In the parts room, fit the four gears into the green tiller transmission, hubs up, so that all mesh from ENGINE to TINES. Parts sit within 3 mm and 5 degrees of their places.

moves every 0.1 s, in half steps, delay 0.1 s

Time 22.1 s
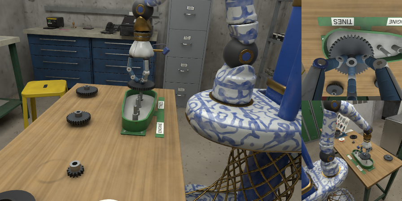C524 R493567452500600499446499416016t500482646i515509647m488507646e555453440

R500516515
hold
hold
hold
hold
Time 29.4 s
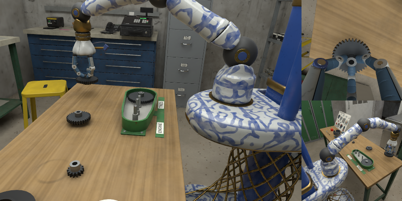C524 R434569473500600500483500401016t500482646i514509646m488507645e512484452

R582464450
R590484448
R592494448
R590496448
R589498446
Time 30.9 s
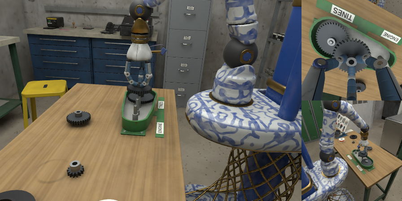C524 R491567440500600500483500401016t500482646i514509646m488507645e555453438

hold
R498500499501500498500
R497504497503500495500t500518490i479485485m521490486
R499510496
R501514498
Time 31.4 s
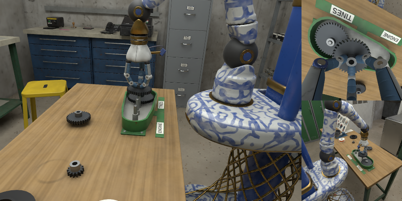C524 R491569439502600502483502401016t500482646i514509646m488507645e553454437

R502520500
R500526500
R498528500500504500500
R500526500500512500500
R500516502500524500500
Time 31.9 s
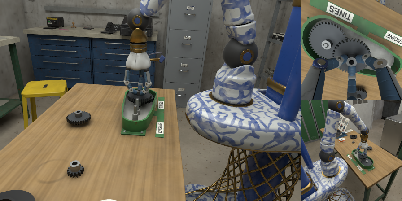C524 R491575439503600502482502402016t500482646i515509646m489507645e548456437

R500506500500532500500
R500502500500536500500
R500504500500536500500
R500506500500530500500t500518491i477486485m520489487
R500506500500522500500
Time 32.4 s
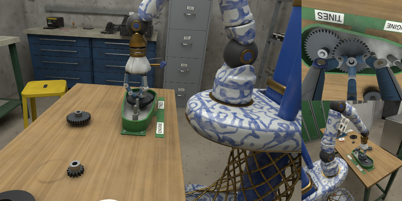C524 R491579439503600501453502412016t500482646i515509646m489507645e545457436

R500504500
R500502500
R500500500500500500500
hold
hold
R501500498t500509496i488492494m510494495
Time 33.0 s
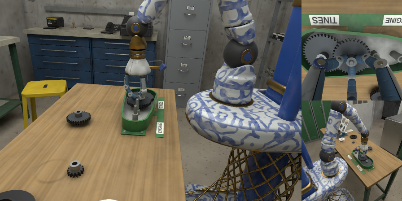C524 R491580439503600500446502416016t500482646i515509646m489507645e544458436

R501498498t500501500i499500500m501500500
Rt500499500i501500500m500501500
R500496500t500499500i501501500m499501500
R498486500500498500500t500499499i502501499m499501499
R495472497500496500500t500498499m498501499
R483452490500492500500t500491499i508504500m490506500
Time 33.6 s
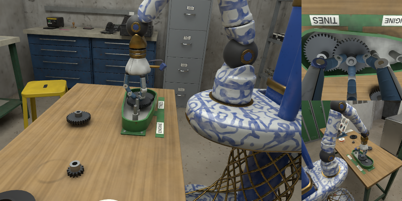C524 R491578439503600500447502415022t500479646i517510646m487508646e546457436

R464442482500488502500t500492500m490506501
R441454470500484502500t500495501m491505501
R424476460500484500500
R412492456498484500500
R412498456499484502500
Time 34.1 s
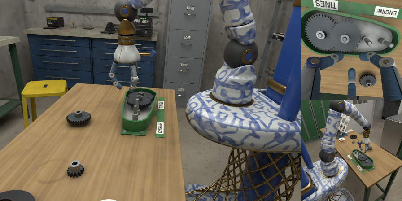C524 R477568432503600501458502409041t500471647i524514646m476514646e541459433

R414500454499482502500e440536476
R414500454499482502500
R412502456499484504500
R415504458499484504500
R424516460501486504500
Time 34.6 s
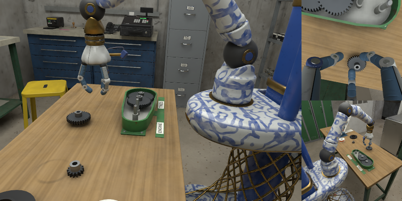C524 R456568420502600500472501404042t500471647i524514646m475515646e527468429

R435530465500486502500
R458540480499488502500
R480540493499492502500
R495524497499496502500
hold
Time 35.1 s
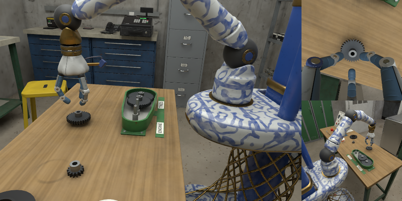C524 R442575413501600500483500401042t500471647i524514646m475515646e515480426

hold
hold
R500516498t500503500i498499500m502499500
R500534498t500505500i496498500m504498500
R500542498t500506500
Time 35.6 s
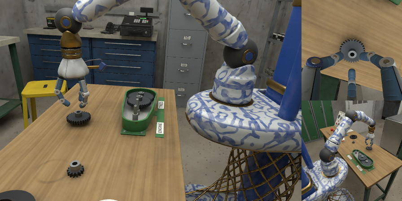C524 R442578413500600500483500401041t500472647i524514646m475515646e515481426

R500536498t500505500i496498500m504497500
R500526500t500505500i496498500m504497500
R500516500t500505500i496498500m504497500
Rt500505500i496498500m504498500
Rt500501500i496497500m504498500
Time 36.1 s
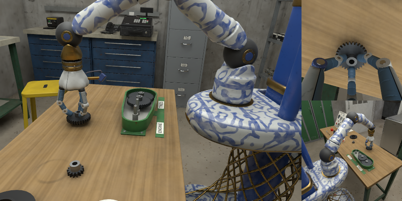C524 R442586412500600500483500401025t500480647i518511646m482510646e512484425

Ri499499500m504498500
R500500500i501500500m504498500
Rm504498500
Rt500503499i498499499m501499499
Rt500509496i490494495m508495495
Rt500513494i485491492m513492492
Rm514492492
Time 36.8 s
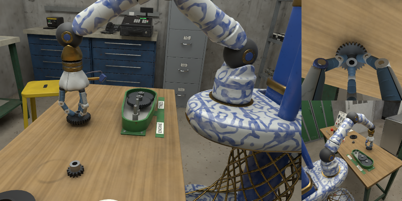C524 R442586412500600500483500401020t500481647i516510646m486508646e512484425

Rt500512495i485491493m514492492
hold
hold
R500498500i486490492
R500494500
R500486500
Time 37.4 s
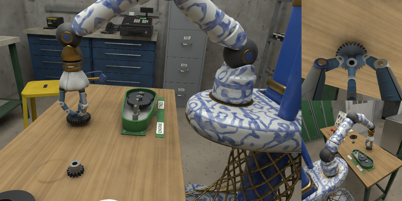C524 R442586412500600500483500401018t500482646i515510646m487508646e512485425

R500466500t500513493i485490491m514491491
R502442501t500515493i483489490m516490490
R511416503t500517492i481488488m518489489
R527404508t500517491i480487487m519488488
R555418513
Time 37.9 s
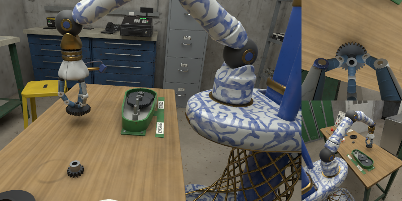C524 R442575412500600500483500401017t500482646i515509646m488507646e516479426

R581442518
R596468521
R601486524
R605496525
R605498523
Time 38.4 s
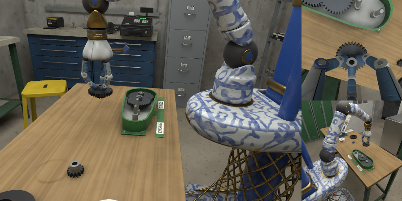C524 R466563418499600500483500401017t500482646i516509646m488507646e540460431

R599500522
R590502520
R570504515
R550506510
R526504506
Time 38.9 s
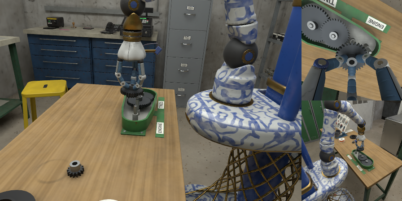C524 R488563423499600500483500401017t500482646i516509646m488507646e554454434

hold
hold
hold
Rm517488488
R500498500
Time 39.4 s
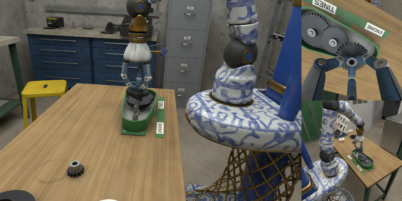C524 R491564424500600500483500401017t500482646i516509646m488507646e556453435

R500502500501500496500
R500506498500500494500
R498510499501500496500
R500514500
R500520500
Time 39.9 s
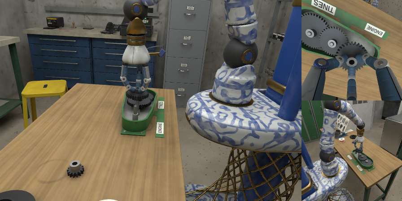C524 R491567423503600501483501401017t500482646i516509646m488507646e553454434

R500526500
R500530500500506500500
R500528500500512500500i480486486
R500518500500522500500
R500508500500532500500
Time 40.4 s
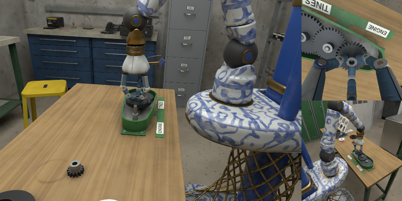C524 R491574423503600501477501403017t500482646i516509646m488507646e548456433

R500502502500536500500
R500502502500536500500e499502490
R500504500500530500500
R500506500500522500500
R500506500
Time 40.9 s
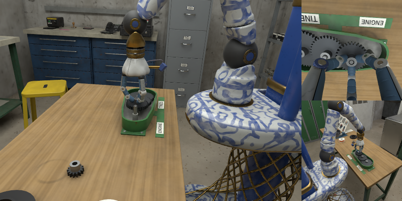C524 R491576424504600500449502414017t500482646i516508646m488507645e547457431

R502504500
R502500500500500500500i480487487m516488489
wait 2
Rt500509496i489493494m509494495
Rt500499500i500499500m501500500
R500498500i501500500m499500500
R500496500t500499500i501501500m499501500
R500484498t500499500i501501500m499501500
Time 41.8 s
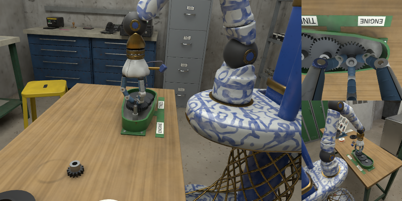C524 R491577423504600499447502415021t500480647i517509647m486508646e546457431

R496470491500496502500t500498499i502501499m498501499
R485460467500492502500t500492499i507504500m491505500
R472456439500488500500i507504500m490506500
R460470415500486500500m492505501
R454488402500486502500
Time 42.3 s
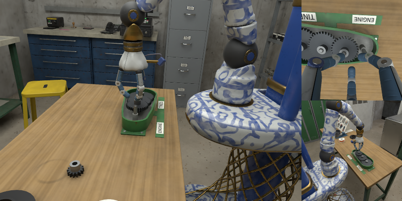C524 R486568414503600500453501412037t500472646i523513646m478512646e547457428

R453498398499486502500i501501500
R453500398499486502500m499501500
R453500398499486502500
R453500396499486502500
R453500396499486502500
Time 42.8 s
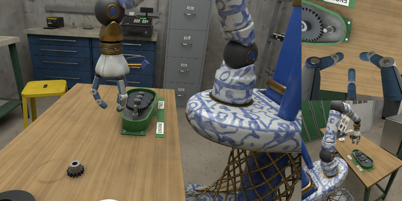C524 R476567389502600500463501407041t500471646i525514646m475514646e538463419

R453502398499486502500
R451502397499486502500
R454506400499486502500
R462526415499486502500
R468548432499488502500
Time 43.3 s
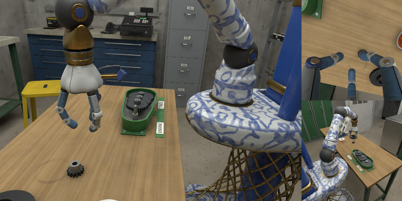C524 R463568362502600501476501403041t500471646i525514646m475515646e526478405

R479554460499490502500
R489548482499494502500
R497528497499496502500
R500510500
hold
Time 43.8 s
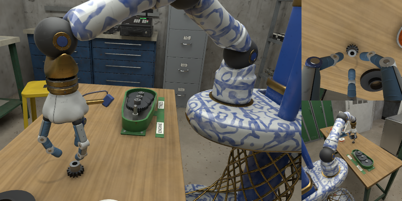C524 R459580352500600500483501401041t500471646i525514646m475515646e520490398

hold
R502518500t500504500i496498500m504498500
R502534500
R502540500m504498500
R502536500t500504500i496498500m504498500
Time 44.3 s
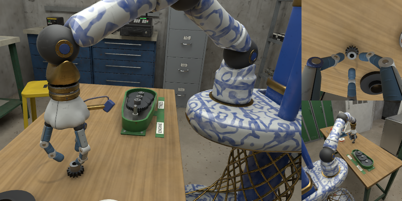C524 R459584351500600500483500401035t500475646i522513646m478513646e519492397

R500528500i496498500m504498500
R500516500t500504500i496498500m504497500
Rt500504500i496498500m504497500
Ri496498500m504497500
R500500500t500504500i496498500m504498500
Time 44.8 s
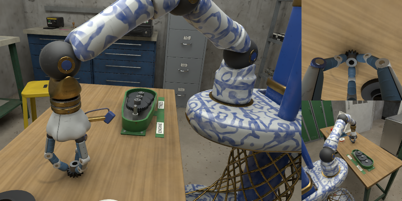C524 R459590351500600500483500401024t500480646i517510646m483510646e518493397

Rt500499500i501500500m504498500
Rt500498500i501500500m502499500
Rt500505498i493495497m506496497
Rt500510496i487492493m511494493
Ri488493494m510494494
Rt500510496i487493493m511494493
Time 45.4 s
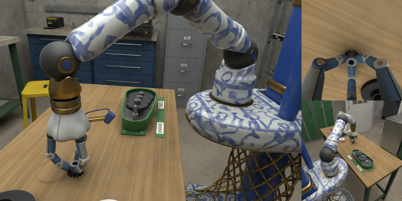C524 R459590351500600500483500401018t500481646i515509646m488507646e518493397

Rm510494494
R500498500
R500494500
R500484500
R500464500
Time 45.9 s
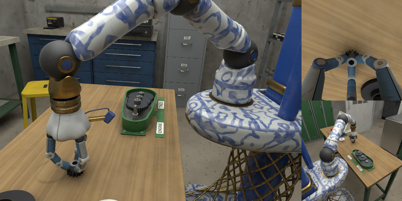C524 R459588351500600500483500401018t500481646i515509646m487507646e518493397

R501444504
R508420515i487491493m512494494e526456512
R516408529t500511495i486490492m513493493
R530422554t500513494i484489490m515492491
R543448578i483489490m516492491
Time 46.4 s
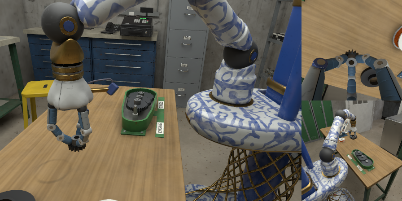C524 R462569358500600500483500401017t500482646i515509646m488507645e526480403

R550472592
R554490598m515492491
R554500600
R554500600
R554500600
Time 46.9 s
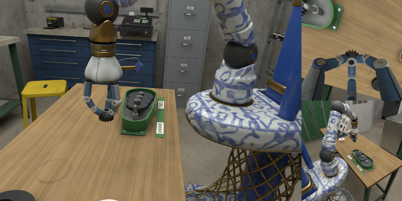C524 R476566383499600500484500401017t500482646i515509646m488507645e539463418

R554500600500500498500
R551502594
R546502583
R537506565
R526510547
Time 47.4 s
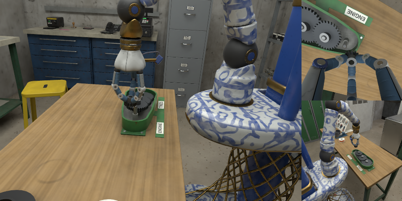C524 R488566405499600499484499401017t500482646i515509646m488507645e549456428

R513506526
hold
hold
hold
Rt500514493m514493492
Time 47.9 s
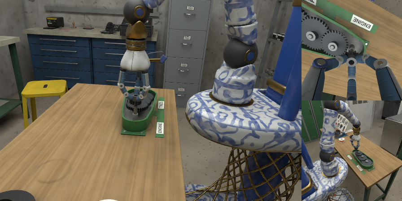C524 R490568410500600500484500401017t500482646i515509646m488507645e552455430

R500500500
R500504498503500495500
R500508498506500492500
R500514498
R500516498
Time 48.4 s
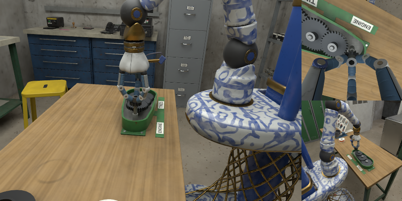C524 R490569409503600502484503401017t500482646i515509646m488507645e549456429

R500518500
R500516500
R500516500500506500500
R500516500500512500500
R500512500500522500500
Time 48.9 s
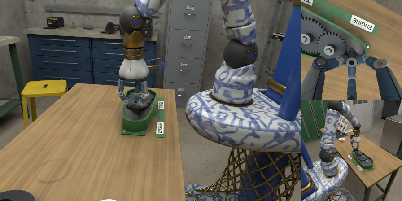C524 R490574409503600502481503402017t500482646i515509646m488507645e547457428

R500506500500532500500
R500504500500538500500
R500506500500536500500
R500508500500530500500
R500508500500522500500
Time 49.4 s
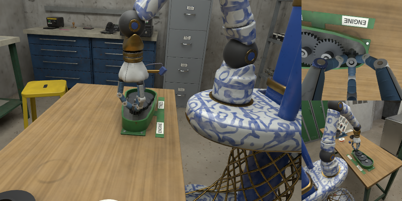C524 R490576409504600501453503412017t500482646i515509646m488507645e545458426

R500508500
R500506498
hold
R500502500500500500500
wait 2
Rt500507497i491494496m507496497
R500498498t500499500i499500500m501500500
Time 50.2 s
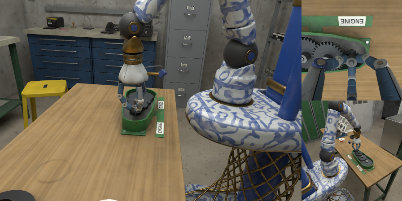C524 R490577410504600501446503416017t500482646i515509646m488507645e544458426

Ri501500500m499500500
R502498500t500499500i501501500m499501500
R502488500t500499499i502501499m498501499
R500472500t500498500i502501500m498502500
R502448500t500491500i508504500m490506500
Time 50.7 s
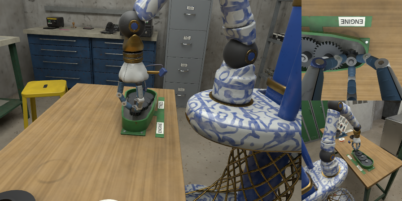C524 R490575409504600501447503416022t500479646i517510646m486508646e545458426

R507430502t500488501i511506501m487508501
R520420507t500491500i509505500
R534422510t500496500
R547434513m497501500
R553448515
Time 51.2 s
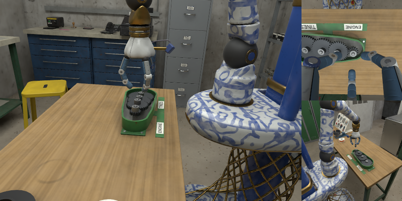C524 R497555411504600501447503415048t500467646i528516646m473516646e562452433

R545460513m499500500
R534472510
R518486506i501500500
R507496502
hold
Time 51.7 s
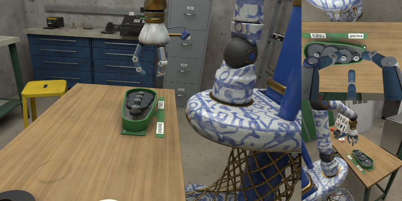C524 R505548414504600501447503415049t500467646i528516646m472516646e572450437

hold
hold
hold
hold
hold
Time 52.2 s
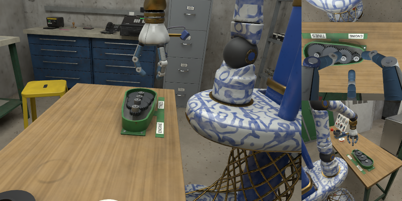C524 R505549414504600501447503415049t500467646i529516646m472516646e572450436

hold
hold
hold
hold
hold
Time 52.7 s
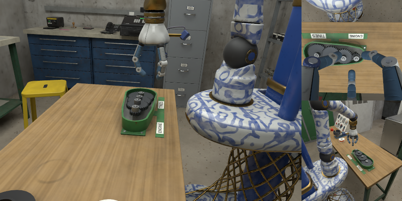C524 R505549414504600501447503415050t500467646i529516646m472516646e572450436

done
